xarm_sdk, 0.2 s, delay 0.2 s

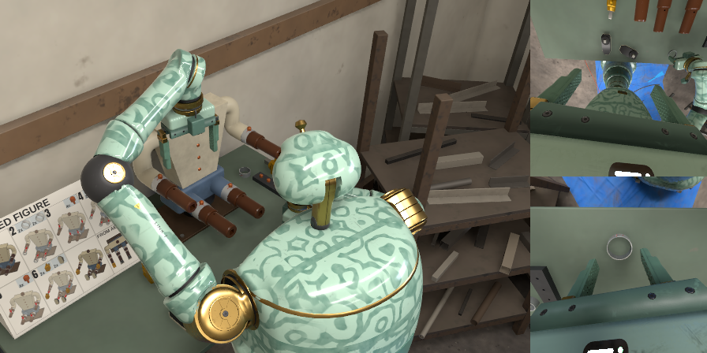R 405 -256 67, 0 0 -100, -40 92 0, 66. L 403 83 512, 0 0 -100, 0 -100 0, 110. Base. Camera -539 577 1268, 63 -47 -61, -59 -81 2
right.set_servo_cartesian([405.5, -256.3, 67.3, -180.0, 0.1, -156.3])
right.set_gripper_position(512)
left.set_servo_cartesian([403.1, 83.2, 512.4, 180.0, 0.1, 0.0])
left.set_gripper_position(850)
base.move(0.0, 0.0, 0.0)

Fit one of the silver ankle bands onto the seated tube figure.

right.set_servo_cartesian([405.1, -255.4, 41.4, -180.0, 0.0, -156.3])
left.set_servo_cartesian([403.0, 83.0, 512.4, 180.0, 0.0, 0.0])
base.move(0.0, -0.1, 0.0)
